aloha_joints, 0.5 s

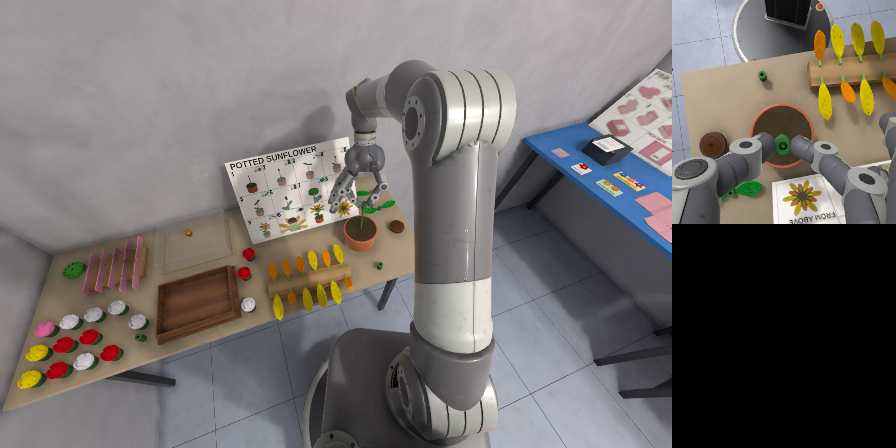R joints -12 34 4 87 -31 98 -116, 542 131 214, -38 -8 -92, -21 98 0, 13, tips 0 -20 175, 30 98 175, 0 16 178, -30 98 175. Torso joints 702. Base. Camera 13 164 811, 58 6 -81, 10 -99 0
[-0.211, 0.592, 0.064, 1.518, -0.539, 1.718, -2.031, 0.08, 0.000, -0.020, 0.175, 0.030, 0.098, 0.175, 0.000, 0.016, 0.178, -0.030, 0.098, 0.175, 0.702, 0.000, 0.000, 0.000]

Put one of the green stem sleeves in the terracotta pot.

[-0.205, 0.688, 0.072, 1.567, -0.470, 1.525, -1.946, 0.00, 0.000, -0.015, 0.173, 0.030, 0.098, 0.175, 0.000, 0.006, 0.174, -0.030, 0.098, 0.175, 0.702, 0.000, 0.000, 0.000]
